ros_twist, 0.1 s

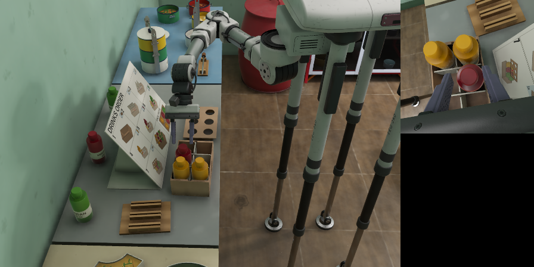R 579 140 159, 7 57 -82, 99 -12 0, 47. Base. Camera 563 1164 1065, -3 -76 -65, -100 7 -3

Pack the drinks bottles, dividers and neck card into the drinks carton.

twist: {linear: {x: 0.020, y: -0.023, z: 0.177}, angular: {x: -0.02, y: -0.01, z: 0.00}}
gripper: {position: 0.060}
cmd_vel: {linear: {x: 0.000, y: 0.000}, angular: {z: 0.00}}
